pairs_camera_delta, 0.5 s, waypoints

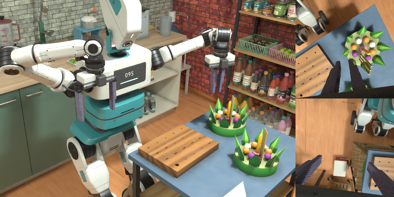R -189 49 1297, -3 89 46, 75 -29 60, 128. L 313 -42 1597, -3 89 46, 93 -14 34, 22. Base. Camera 1752, 3 -89 -46

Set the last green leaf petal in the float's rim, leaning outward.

R: position x=+0 y=+0 z=+0 | L: position x=+2 y=-3 z=-2 rotation rx=+0.2 ry=+0.0 rz=-0.2 | base forward=+0 left=+0 turn_left=+0.0
